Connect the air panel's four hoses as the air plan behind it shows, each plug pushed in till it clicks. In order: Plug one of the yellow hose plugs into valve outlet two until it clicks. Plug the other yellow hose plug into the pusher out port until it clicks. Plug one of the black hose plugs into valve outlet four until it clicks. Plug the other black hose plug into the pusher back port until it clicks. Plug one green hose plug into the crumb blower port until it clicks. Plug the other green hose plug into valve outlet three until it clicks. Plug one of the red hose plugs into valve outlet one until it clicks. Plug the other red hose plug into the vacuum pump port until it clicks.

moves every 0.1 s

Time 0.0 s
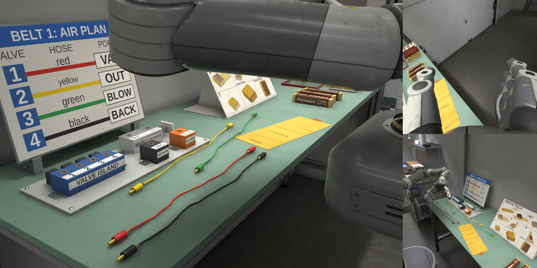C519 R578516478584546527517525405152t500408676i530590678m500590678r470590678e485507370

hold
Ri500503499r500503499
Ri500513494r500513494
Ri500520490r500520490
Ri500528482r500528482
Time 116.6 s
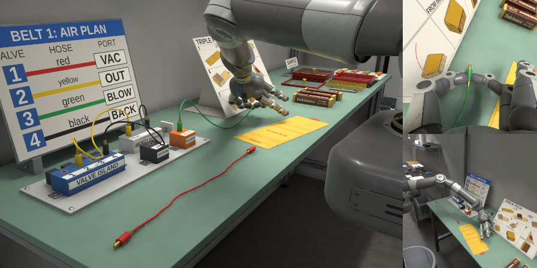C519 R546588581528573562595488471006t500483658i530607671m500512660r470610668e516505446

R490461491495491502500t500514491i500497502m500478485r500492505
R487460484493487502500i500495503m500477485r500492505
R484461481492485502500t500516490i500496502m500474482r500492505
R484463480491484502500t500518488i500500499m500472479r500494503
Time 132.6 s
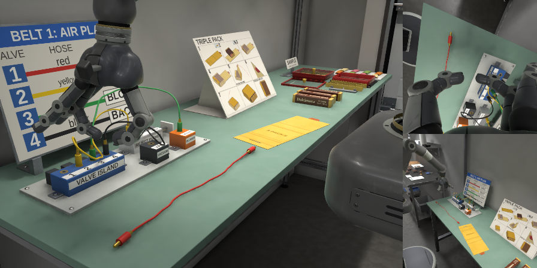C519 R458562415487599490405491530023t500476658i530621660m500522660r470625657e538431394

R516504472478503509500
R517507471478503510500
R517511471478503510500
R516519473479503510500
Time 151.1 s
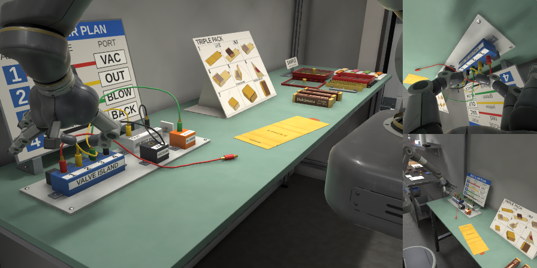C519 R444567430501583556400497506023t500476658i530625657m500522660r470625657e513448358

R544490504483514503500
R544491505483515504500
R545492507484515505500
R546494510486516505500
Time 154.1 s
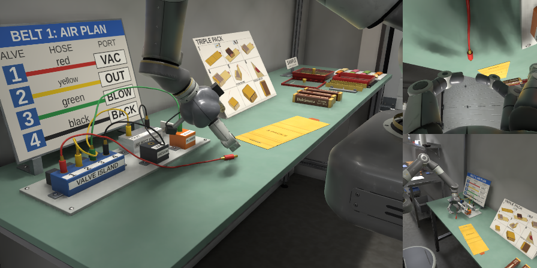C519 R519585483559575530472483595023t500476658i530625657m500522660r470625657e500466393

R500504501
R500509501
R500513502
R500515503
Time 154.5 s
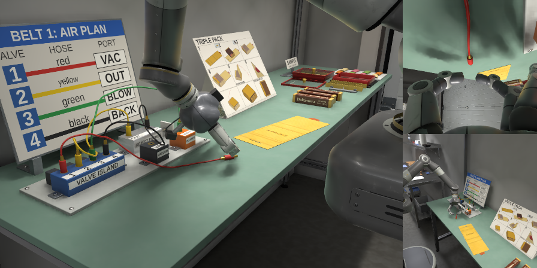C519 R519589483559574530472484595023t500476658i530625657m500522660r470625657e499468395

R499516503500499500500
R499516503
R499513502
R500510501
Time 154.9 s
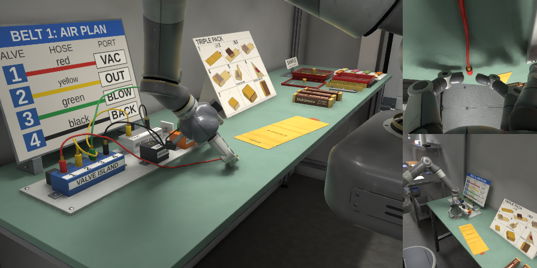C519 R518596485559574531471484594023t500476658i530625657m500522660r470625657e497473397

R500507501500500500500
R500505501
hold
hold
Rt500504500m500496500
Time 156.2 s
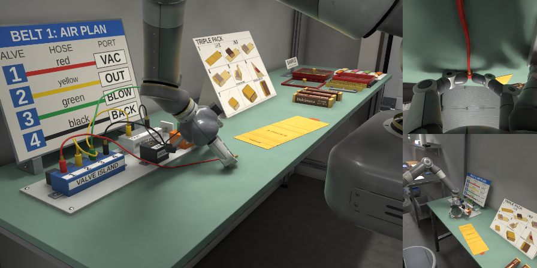C519 R518597485559574531471484594006t500484659i530625657m500513661r470625657e496475397

Rt500505496i500497503m500490494r500497503
Rt500511492i500493506m500480486r500493506
Rt500517488i500493506m500472479
Rt500516489i500492506m500474481r500492506
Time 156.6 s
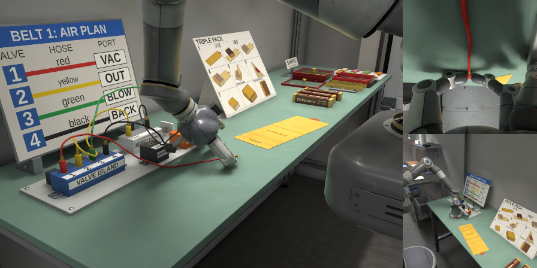C519 R518597485559574531471483594006t500483658i530621660m500513660r470618662e496475397

Rt500518489i500492506m500472481r500492506
Rt500519487i500492506m500470478r500492506
Rt500520486i500492506m500468476r500492505
Rr500492505
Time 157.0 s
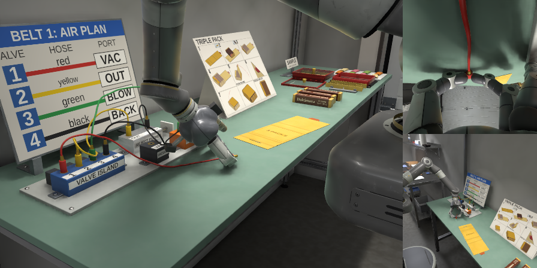C519 R518597485559574532471482594006t500484658i530618662m500513661r470609669e496475397

R501500499i500492506r500492505
R502492498r500492505
R502482497i500492506r500493504
R502473496498502502500t500519487i500492505m500470478
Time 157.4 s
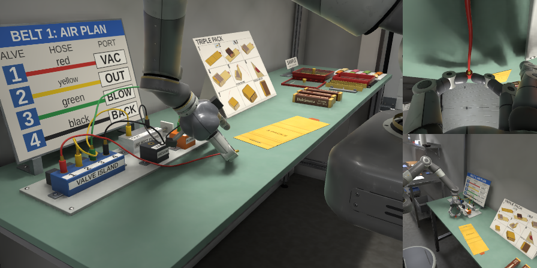C519 R519592484559575531472483594006t500483658i530611668m500513661r470600674e497472396

R501468494497505506500t500516489i500492505m500474482r500497502
R499469489496509511500t500518488i500492505m500472480r500497501
R496473485495512516500t500520487i500492505m500470477r500499500
R490478485495514518500t500520486i500493504m500469476
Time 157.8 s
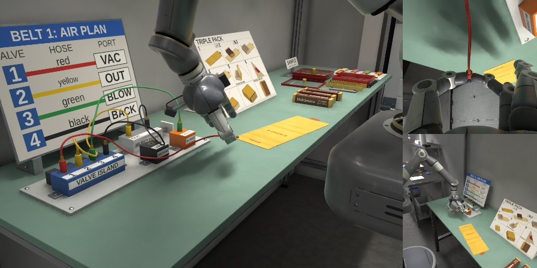C519 R517579479547586519488485598006t500484659i530601674m500513661r470597676e509455397

R484483489496515519500r500498500
R481487493497515519500i500498501r500497501
R480489497498515520500i500499500
R480490498499515520500
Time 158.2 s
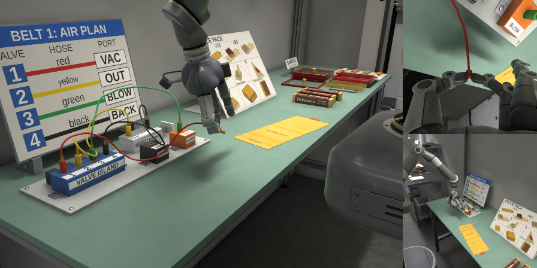C519 R508574476523597508515488598006t500484659i530598675m500513661r470595676e521444400

R481490499501515520500i500499500
R481491499503515520500i500497501
R481492499504515520500
R481493499505515519500
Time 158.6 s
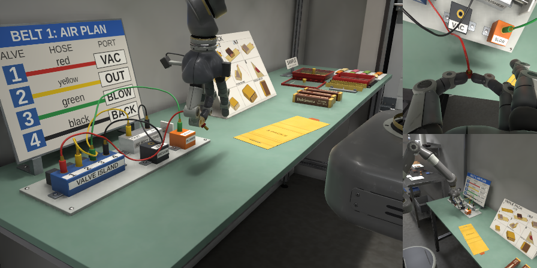C519 R499570475496599511539491592006t500484659i530595676m500513661r470594676e531436401

R481493500506515519500
R480493500508515519500
R480494500509515518500
R481494501510515516500
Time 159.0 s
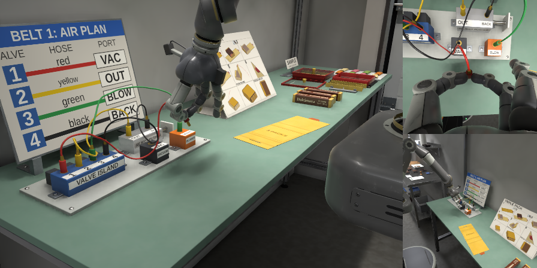C519 R490567476474593526561494579006t500484659i530595676m500512661r470594676e540431399

R481495501510514515500
R484496501509512513500
R488497502508510509500
R488497503507509508500
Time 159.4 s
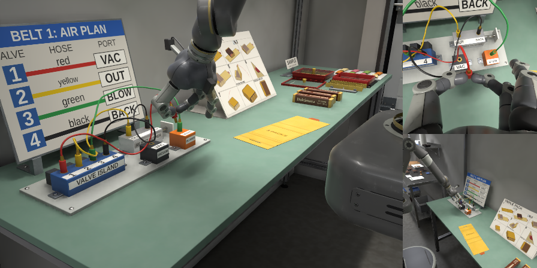C519 R483565477466584543575496567006t500484659i530595676m500512661r470594676e547429402

R485497502507509508500t500519487i500499500m500471478
R481498505510511510500t500517489m500474481r500499500e498506516
R475500505513513511500t500515490i500499501m500476484e483512514
R474507504513513510500t500517489m500474481
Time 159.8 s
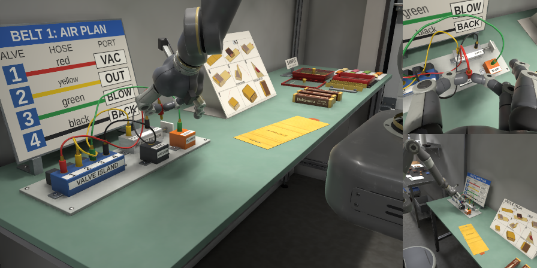C519 R474565480464570562586498552006t500483659i530594676m500512661r470593676e546432410

R480513504511511508500t500519487m500471478r500501500
R487517503507507506500t500520486m500469476
R492518502504503503500i500500499
R496514500502501501500m500470478r500499500
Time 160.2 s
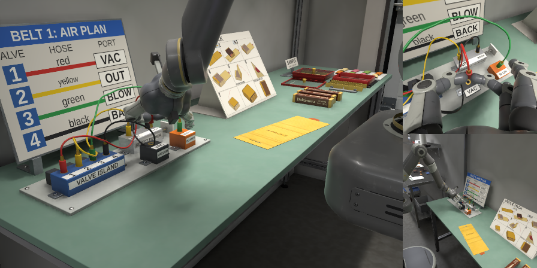C519 R469572481466562571590500544006t500483659i530593677m500512661r470595676e535440415

R499510500t500516489i500497501m500475482r500496502
R500505500t500514491i500494502m500478486r500493503
R501503500t500511493i500496502m500483490r500496502
Ri500500501r500499500
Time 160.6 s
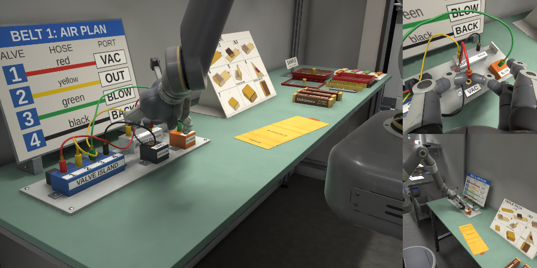C519 R469574481466562571590500543006t500483659i530589678m500512661r470589679e533442417

R500501500i500503499r500503499
hold
Ri500503498r500504498
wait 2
R500499500
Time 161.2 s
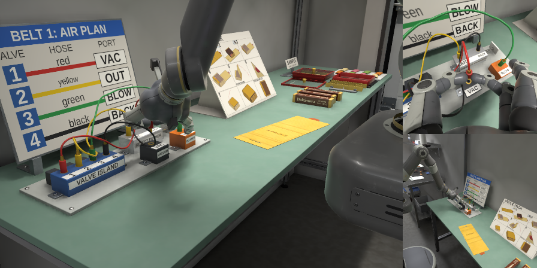C519 R469574481466562571590500543006t500483659i530594676m500512661r470594676e533442417

hold
R500499500
hold
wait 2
R500503499
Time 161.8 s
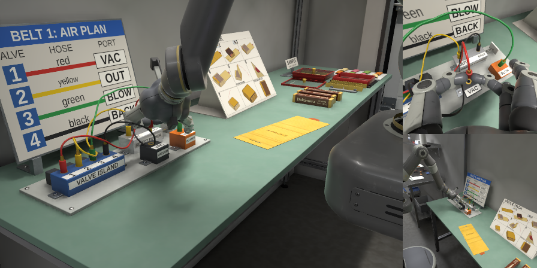C519 R469574481466562571590500543006t500483659i530594676m500512661r470594676e533442417

R499506499
R499510499500500501500
R500511499
R500511499
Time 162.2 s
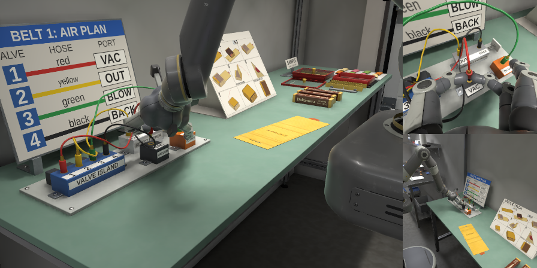C519 R469578481466561571590501543006t500483659i530594676m500512661r470594676e531445419

R500509500
R500507500
R500506500
R500506500
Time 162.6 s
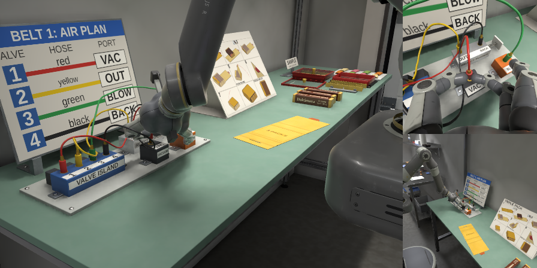C519 R469581481465561571590501543006t500483659i530594676m500512661r470594676e529447421

R500506500
R500504500
Rt500513492i500501500m500479487r500501500
R500502499t500515491m500476485
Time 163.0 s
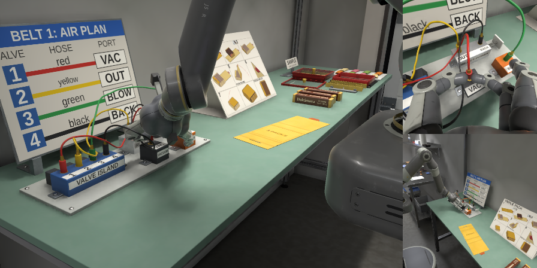C519 R469582481465561571590500543006t500483659i530595676m500512661r470595676e528448421

Rt500517489m500474482
Rt500520487m500470478
R500504500t500522485m500467475
R500506500
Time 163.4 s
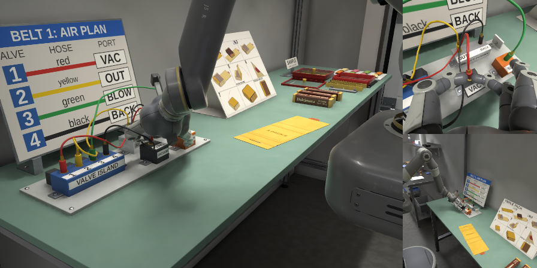C519 R469583481465561571590501543006t500484659i530595676m500512661r470595676e528449421

R500507500
R500506500
R500505499
R500505499
hold
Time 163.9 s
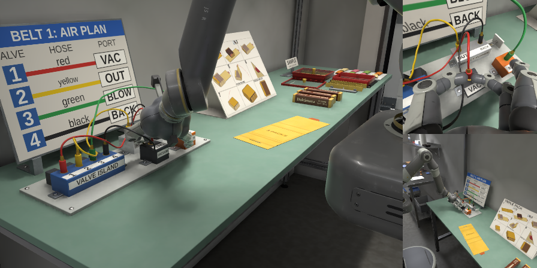C519 R469583481465561571590501543005t500484659i530595676m500512660r470595676e528449422

hold
R500502500500500500500m500468477
R500501500t500515489i500509496m500477484r500509496
R499500501t500503496i500520489m500494495r500517491
R499500502499500499500t500495499i500522486m500506499r500523486
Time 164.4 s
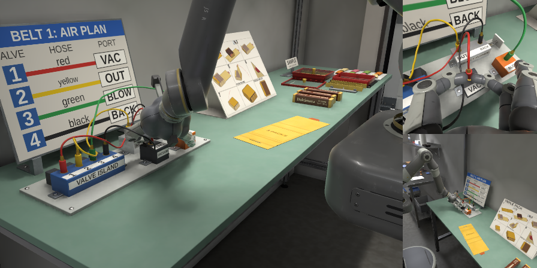C519 R469583481465561571590501543006t500483659i530608670m500512660r470607671e528449422

R499499504498500499500t500494499i500520486m500508499r500520486
R498497505497500498500i500513490m500509501r500512491
R499498505497500498500t500497500m500505501r500507494
R499498503497500499500m500501501r500504496
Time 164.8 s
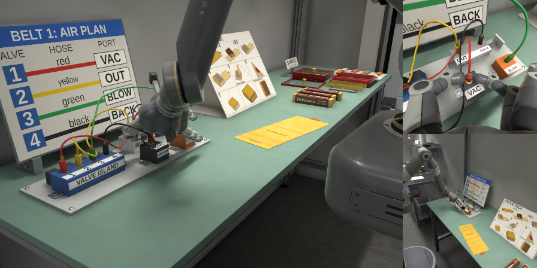C519 R468583483467565569590500543019t500478658i530624658m500520660r470623659e529448422

R499499502
Ri500501499m500499500
Rt500501500r500504496
hold
Rt500504500m500496500r500504497
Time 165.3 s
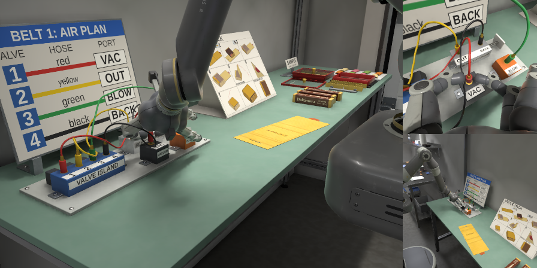C519 R468582483467565568590500543018t500478658i530625657m500520660r470622660e530448421

Rt500505500m500495500
Rm500495500
Rt500504500m500495500
Rt500502498i500499501m500493496r500499500
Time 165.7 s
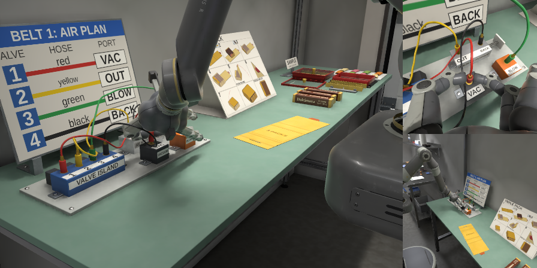C519 R468582483467565568590500543011t500482658i530625657m500516661r470624657e530448421

Rt500510494i500496504m500481489r500495504
Rt500518488i500493506m500471479r500493506
R500500500t500520488i500491507m500469478r500492506
Ri500490508r500492506
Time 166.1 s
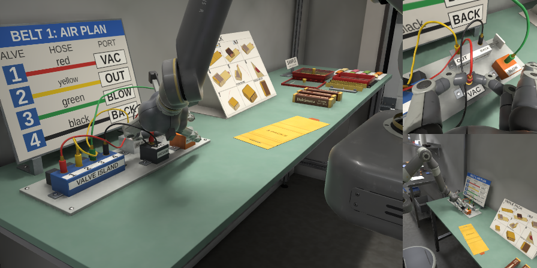C519 R468583483467565568590500543007t500483657i530617664m500514659r470618662e530448422

R500503500i500493505r500492506
R501506500t500519488i500497502r500492505
R501509499i500498501r500492505
R501512499i500497502r500492505
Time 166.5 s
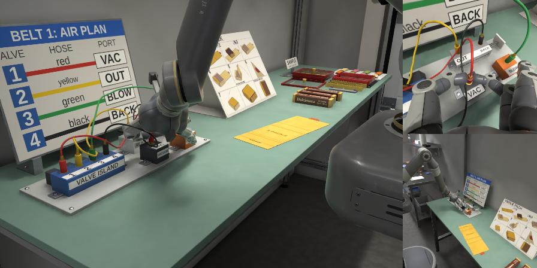C519 R468583483467565569590501543007t500484656i530609669m500514659r470608669e529448422

R501513499i500496502r500492505
R501514499i500496503r500492505
Ri500497502r500492504
R502511500i500497502
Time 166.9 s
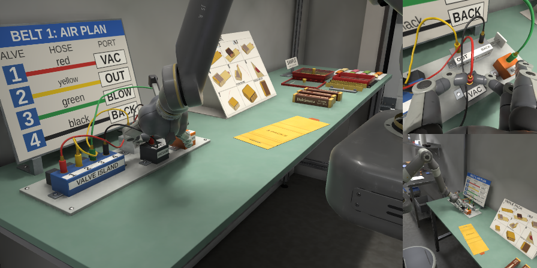C519 R468585483467565569590501543006t500484656i530606672m500514659r470599675e528450423

Ri500502499
Rt500518490r500498501
hold
hold
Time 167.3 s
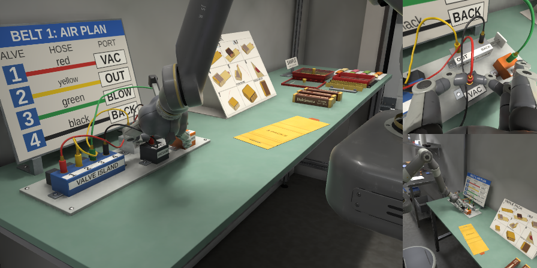C519 R468585483467565569590501544006t500484656i530605672m500514658r470595676e528450423

R502507500
R502504499
R502502500
R501500500
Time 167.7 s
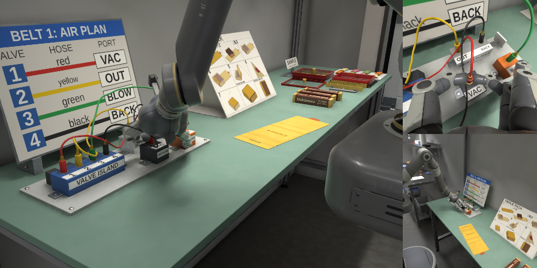C519 R468584483467565568590500543006t500484656i530606672m500514659r470595676e529449422

R501499500
R501499500
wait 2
Rt500517490i500504497m500472482r500503499
R501500500t500507495i500510493m500485491r500514492
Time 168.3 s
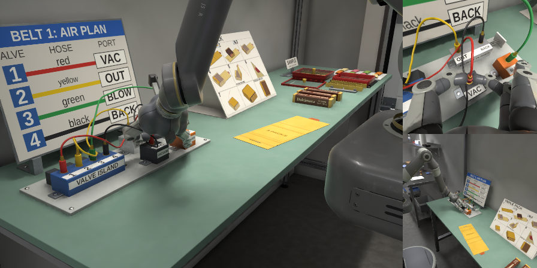C519 R468584483467565568590500543007t500484657i530606672m500514659r470596676e529449422

Rt500496500i500517487m500502499r500522487
Rt500492502m500508501r500519488
Rt500493501i500509492m500509501r500516489
Rt500494501i500505495m500508501r500510491
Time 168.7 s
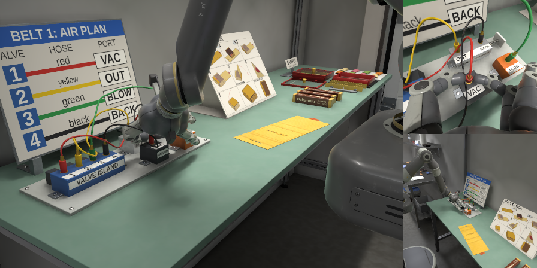C519 R468584483467565568590500543018t500478658i530621660m500519660r470617663e529449422

Rt500497500i500504496m500503500
Rt500499500i500503497
R500499499t500497500i500503497m500502500
R502492494t500490500i500503497m500510500
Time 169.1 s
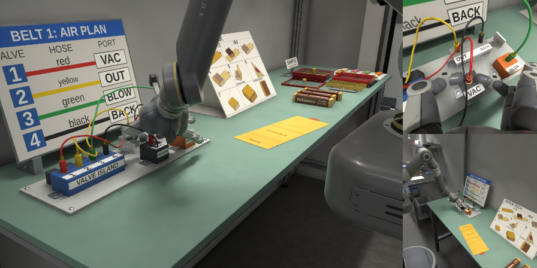C519 R468584483467565568590500543025t500475658i530619662m500523660r470624657e529449422

R503484486t500490501i500506495r500501500
R500477476i500507494
R495473468t500496500i500505496
R487471459i500503497
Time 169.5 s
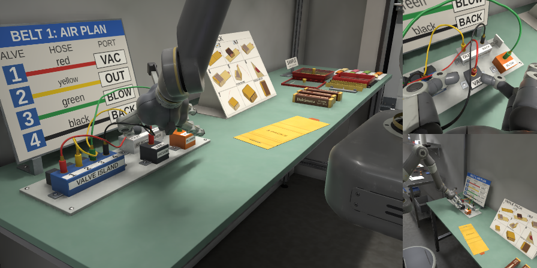C519 R468575474467565568590501543043t500466658i530623658m500532660r470625656e532441413

R482469454500500499500e507480466
R488460462e519477468
R501452475
R519449488
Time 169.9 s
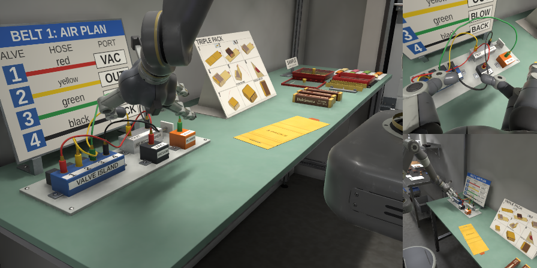C519 R464558458467565568590500543044t500465658i530624657m500533660r470625657e541430399

R532452498
R537461503
R535470504
R529478503
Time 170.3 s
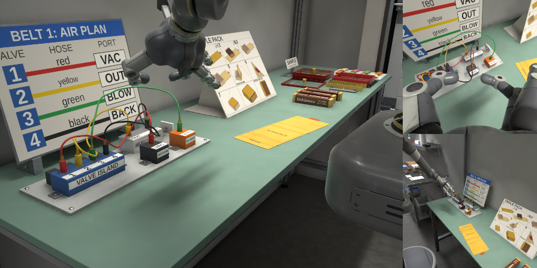C519 R478540457467565568590500544044t500465658i530625657m500533660r470625657e562421386

R522484502
R515489502
R509493501
R505496501
